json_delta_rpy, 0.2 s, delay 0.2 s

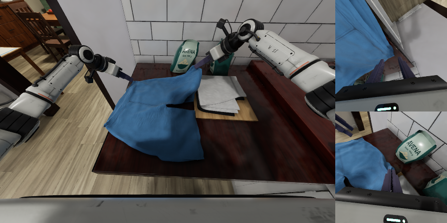R 723 -164 998, 47 46 -75, 70 -72 0, 3. L 716 242 924, 55 -31 -78, 49 87 0, 51. Base. Head 0 52. Camera 146 0 1321, 62 0 -78, 0 -100 0

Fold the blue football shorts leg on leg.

{"right": {"position": {"x": 0.9, "y": 1.9, "z": -4.6}}, "left": {"position": {"x": 0.5, "y": -3.0, "z": -6.5}, "rotation": {"roll": -0.3, "pitch": -0.4, "yaw": 4.1}, "grip": 0.50}}
